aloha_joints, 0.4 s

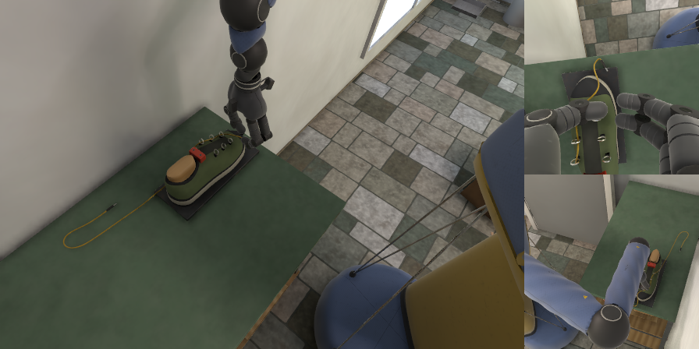R joints 100 56 -123 119 -64 -8 18, 615 -345 107, 2 2 -100, -68 73 0, 10, tips 0 -17 158, 15 16 160, -15 16 160. Torso joints 825. Base. Camera 585 218 792, -2 -54 -84, -100 -4 5
[1.741, 0.971, -2.148, 2.080, -1.118, -0.131, 0.306, 0.07, 0.000, -0.017, 0.158, 0.015, 0.016, 0.160, -0.015, 0.016, 0.160, 0.825, 0.000, 0.000, 0.000]

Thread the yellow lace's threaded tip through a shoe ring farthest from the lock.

[1.753, 0.980, -2.156, 2.062, -1.135, -0.117, 0.160, 0.07, 0.000, -0.017, 0.158, 0.015, 0.016, 0.160, -0.015, 0.016, 0.160, 0.823, 0.000, 0.000, -0.001]
